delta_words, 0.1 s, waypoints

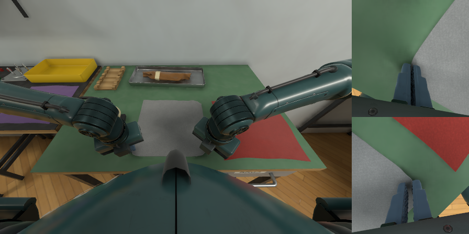R 104 387 191, 0 99 17, 75 11 -66, 9. L -151 390 192, -1 98 18, 93 -6 37, 3. Base. Head 0 50. Camera 1228, 0 77 64, 100 0 0

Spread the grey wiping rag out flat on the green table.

R up 1 tipaway 0 open 7 L up 1 away 1 tipaway 0 open 14 B500500500 E501500
